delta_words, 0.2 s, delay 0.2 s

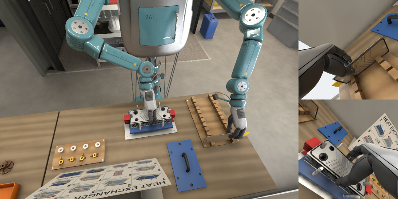R 16 634 407, -3 100 -1, 17 0 -99, 71, tips 16 4 125, 24 90 125, 7 90 125. L 395 656 320, 2 99 -14, -16 14 98, 8, tips 15 -38 125, 24 -62 125, 7 -61 125. Base. Camera 733, 1 79 62, 100 -2 0

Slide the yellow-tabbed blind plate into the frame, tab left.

R down 3 tipaway 0 close 15t501517500i499492500m500492499 L right 1 up 1 tipaway 2 close 8t500495499i500502500m500504500 B500500500
